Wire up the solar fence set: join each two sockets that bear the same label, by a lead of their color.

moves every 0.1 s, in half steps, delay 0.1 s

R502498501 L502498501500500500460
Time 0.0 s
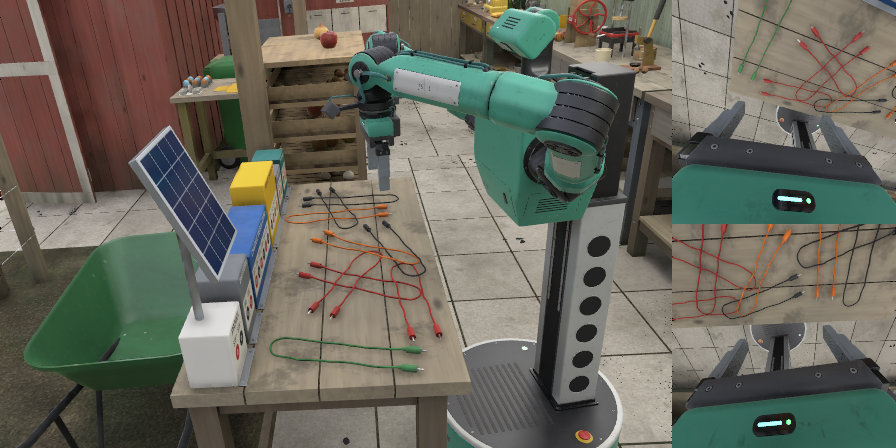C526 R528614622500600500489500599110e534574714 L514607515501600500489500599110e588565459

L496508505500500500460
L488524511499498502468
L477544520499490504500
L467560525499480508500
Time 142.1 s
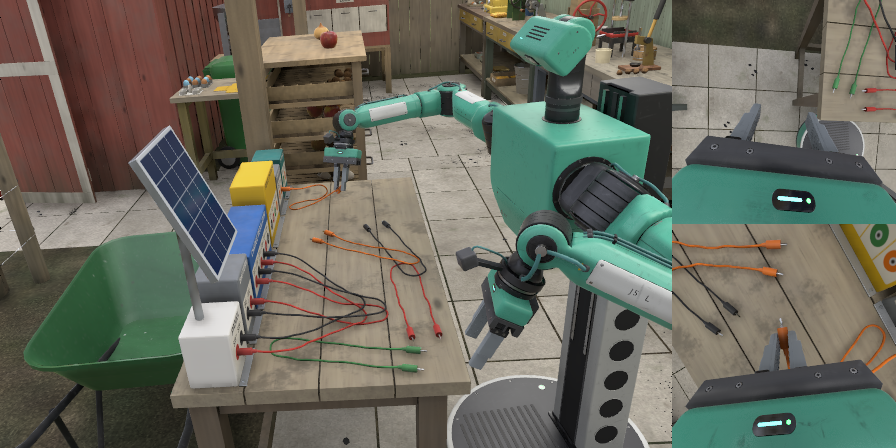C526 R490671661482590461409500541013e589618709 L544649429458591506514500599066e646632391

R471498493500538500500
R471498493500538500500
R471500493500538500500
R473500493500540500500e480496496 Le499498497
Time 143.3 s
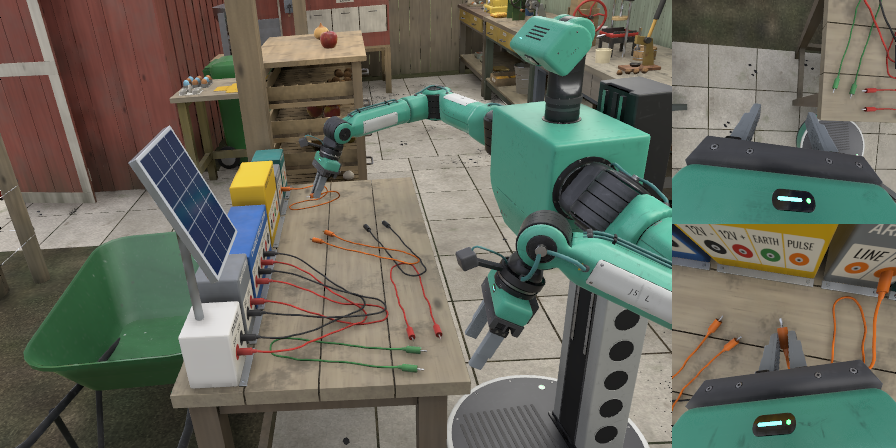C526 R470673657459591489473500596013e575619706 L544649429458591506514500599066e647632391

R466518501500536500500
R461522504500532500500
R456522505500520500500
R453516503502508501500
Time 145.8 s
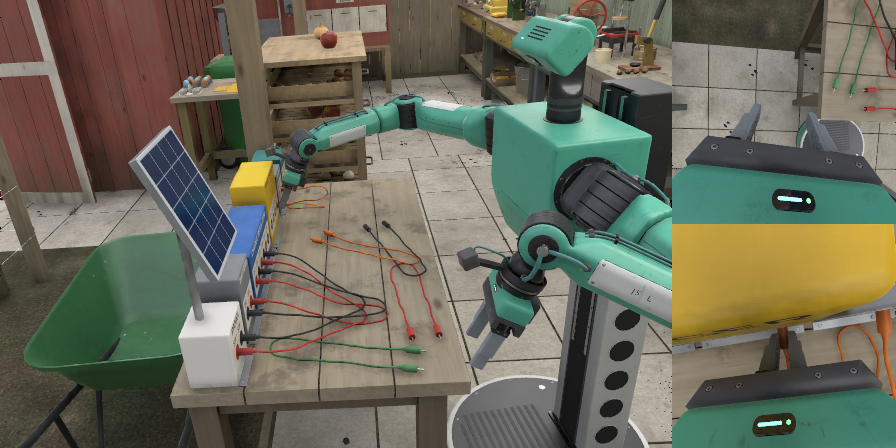C526 R444679658459591501503501600013e551622694 L544649428458591506514500599066e647631391

R495498503
R506498502
hold
R506498500
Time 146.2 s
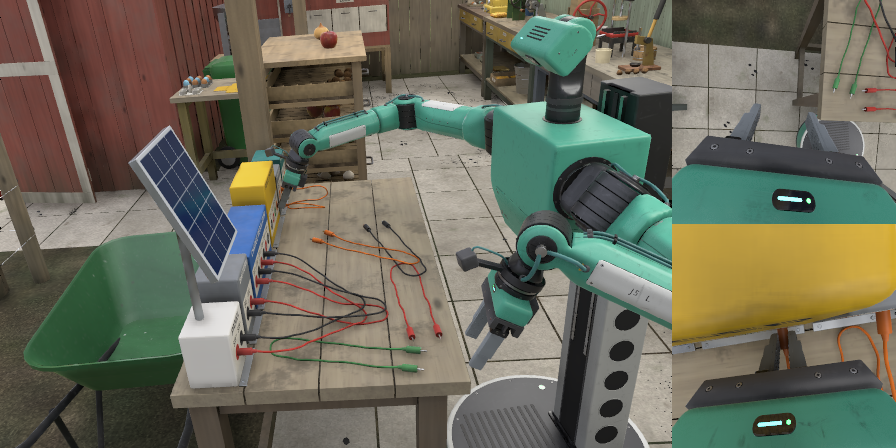C526 R444680658458591501503500600013e552622695 L543649428458591506514500599066e647631391

R504498499500500500500
hold
R504498499500500500517
hold
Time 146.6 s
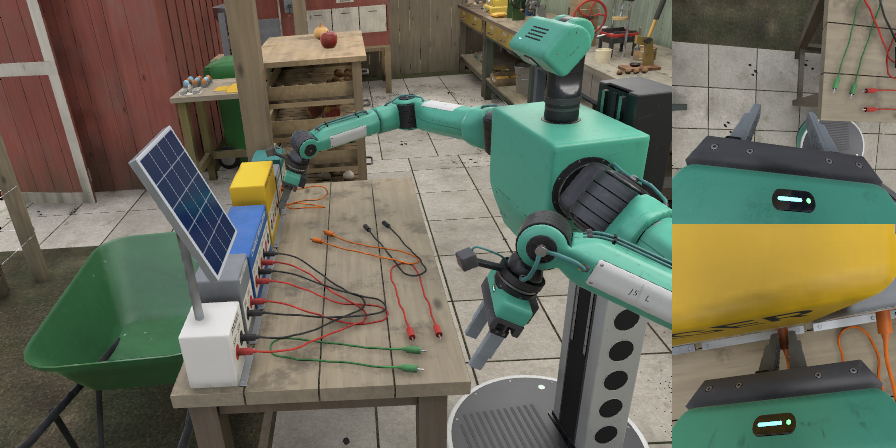C526 R444680658457590501503500600013e552622695 L543649428458591506514500599066e647631391

hold
hold
R504496501
R511484497
R523470493
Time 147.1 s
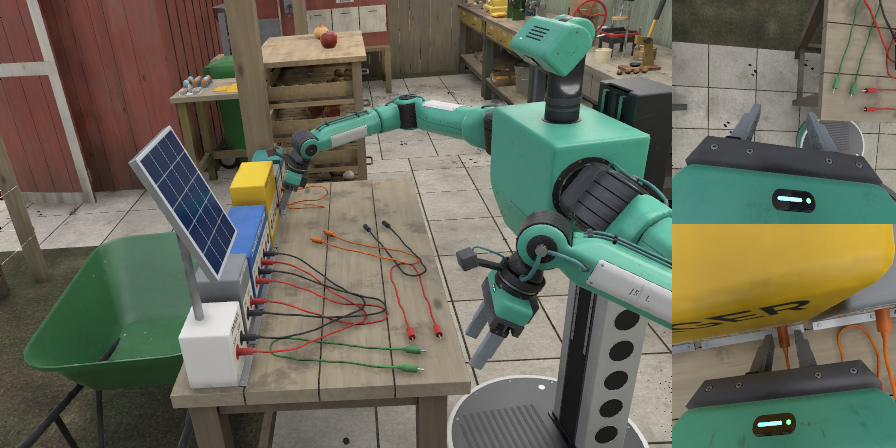C526 R445679658457590501504500600030e553622695 L544649429458591506514500599066e647631391

R543464478500506500500
R557468462500512500536
R559480454500522500500
R555490453501532498500
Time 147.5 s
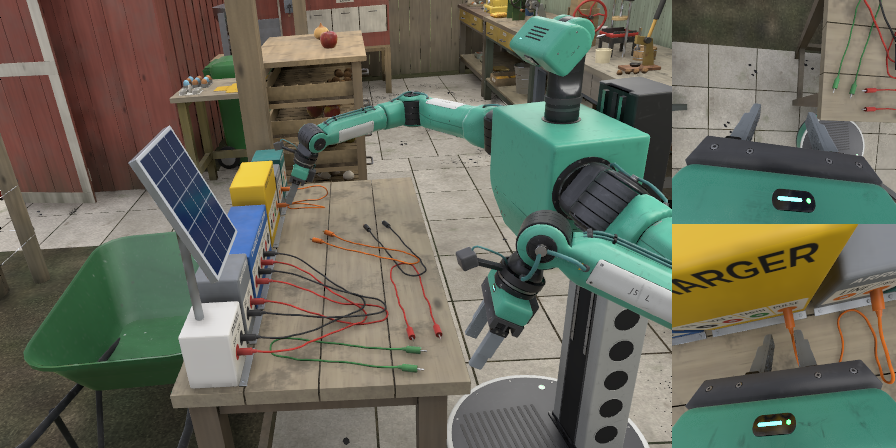C526 R453673653457590503508500600038e557620698 L544649429458591506514500599066e647631391

R555496455501536498500
R555498453500536500500
R555498453500536500500e480494489
R555498453500536500500
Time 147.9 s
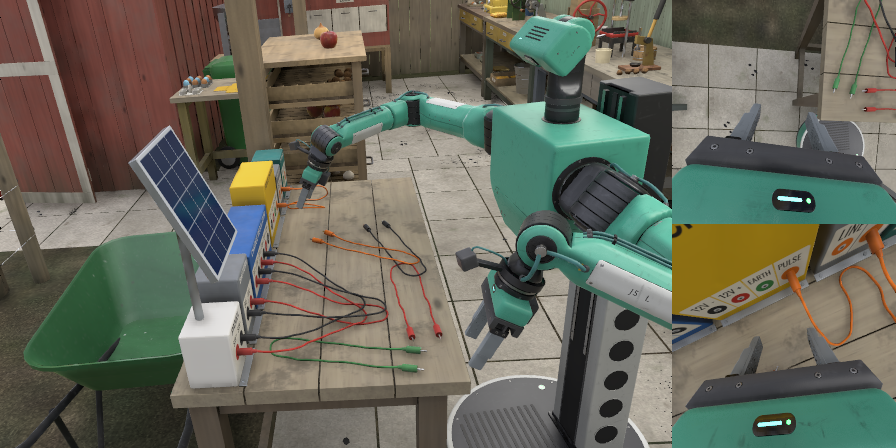C526 R464672643460591514532500595066e556620697 L543649428458591506514500599066e647631391

R555498453500536500500
R555500453498536499500
R555502453498536499500
R553506454500532500500
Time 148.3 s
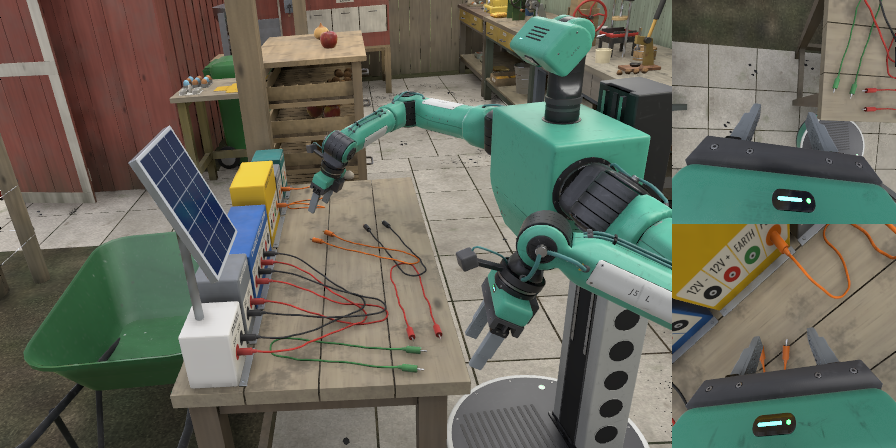C526 R476672633465591524556500583066e551620694 L544649428458591506514500599066e647631391

R544514464500522500500
R532520475498510499500
R516520490498504499500
R503516499
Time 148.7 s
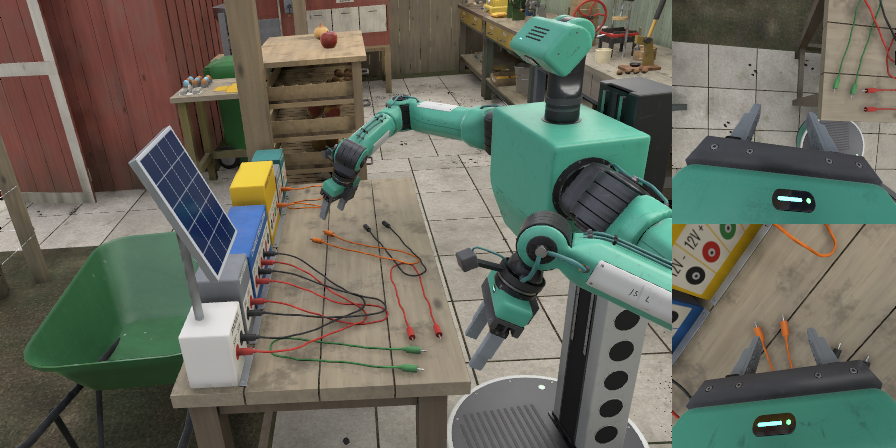C526 R485675625469591529569500572066e546622691 L543649428458591506514500599066e647631391

hold
hold
hold
R499518504501500498460
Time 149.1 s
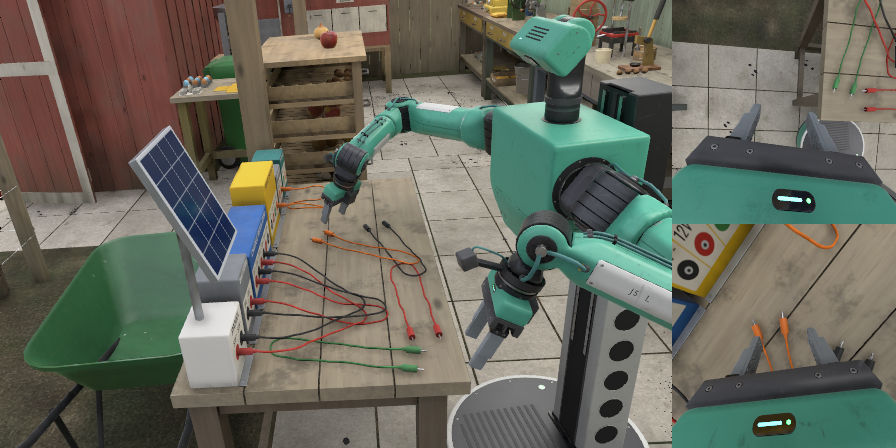C526 R485677625469591529570500572066e546622691 L544649428458591506514500599066e647631391

R496540507e494506494
R491558510
R485560512
R490550511
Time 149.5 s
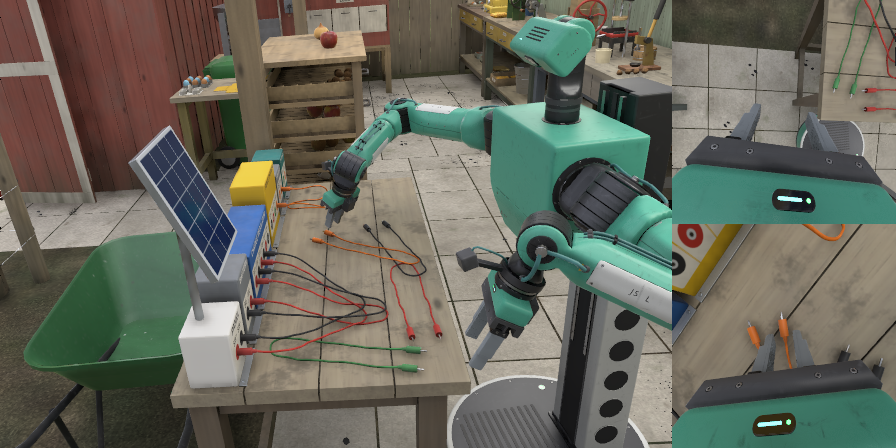C526 R483685626470591529570499572026e545624690 L544649428458591506514500599066e647632391

R492534510
R498516506
R499504502
hold
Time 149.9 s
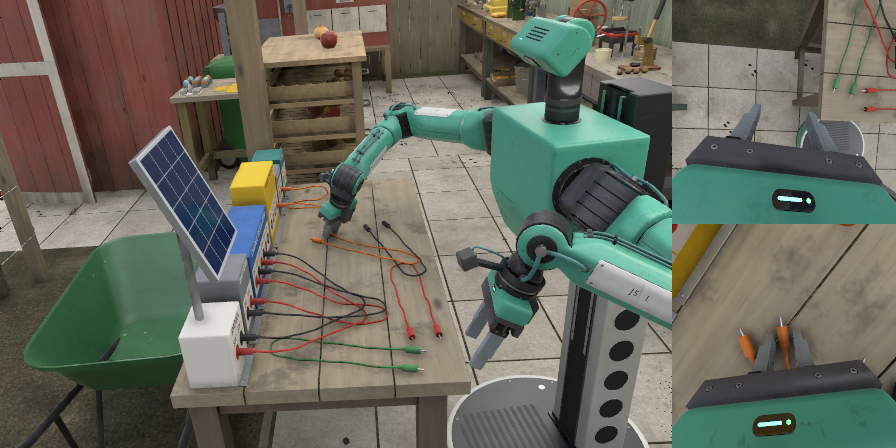C526 R481693628470591529570499572026e545627690 L544649428458591506514500599066e647632391

R499500502502502501474
hold
R502500501500500500500
hold
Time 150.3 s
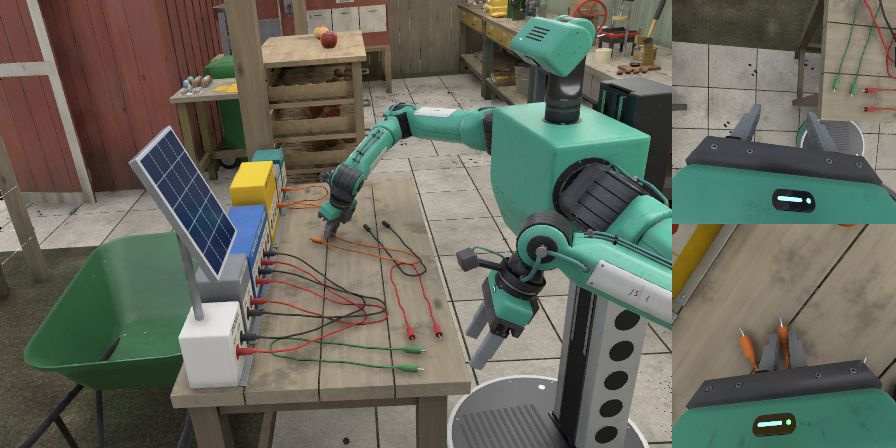C526 R481693628470591530570499571014e545627689 L544649428458591506514500599066e647632391

R501496503
R501480503
R501458503
R503430505500498500500
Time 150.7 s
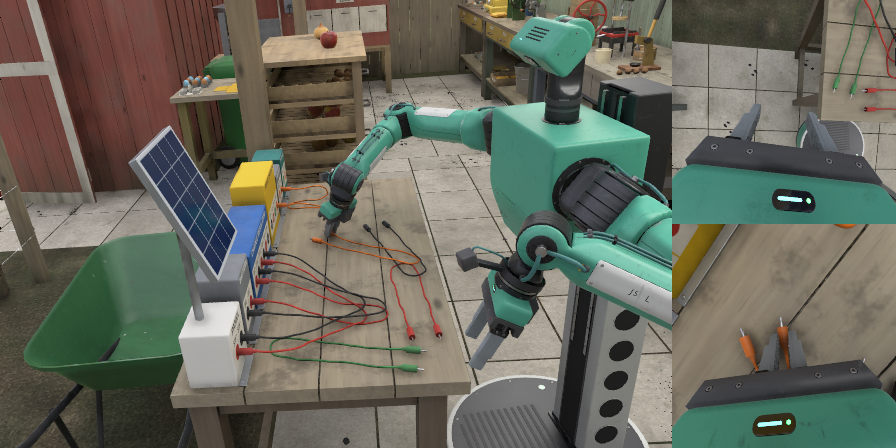C526 R481692628470591530570499572014e545627690 L544649428458591506514500599066e647632391

R501414511500494500500e513464513
R498420531500490500500
R497438554500488500500
R495464580500484500500
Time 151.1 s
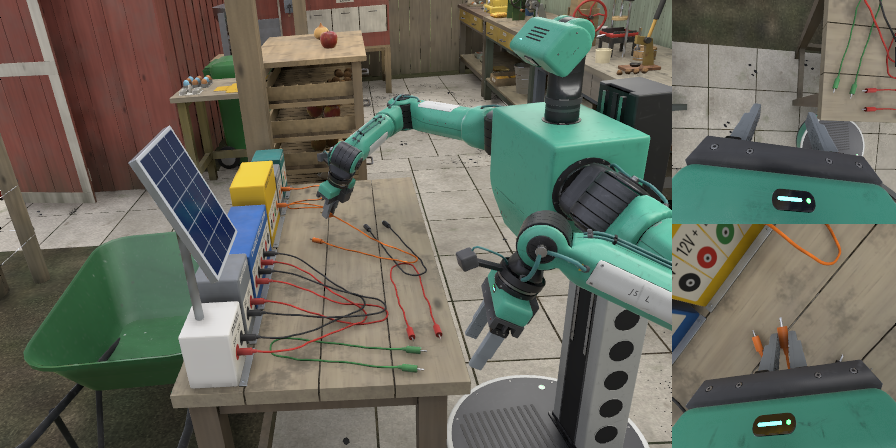C526 R481676631469591528567499574014e549621693 L544649428458591506514500599066e647632391

R493484597500478500500
R494496608500476500500
R493498609501478503500
R492498609502478501500
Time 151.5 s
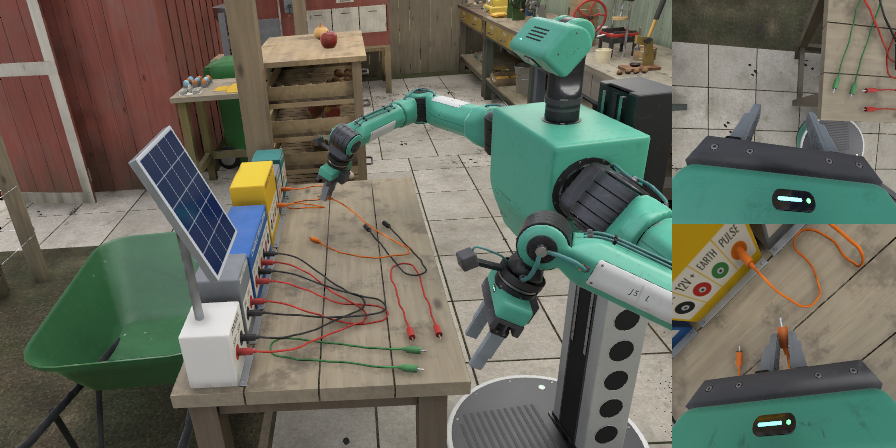C526 R479671650466591523555500584014e565619702 L544649429458591506514500599066e647632391

R492498607500478500500
R492500607500478500500
R494500608500478500500
R495498606500476500500
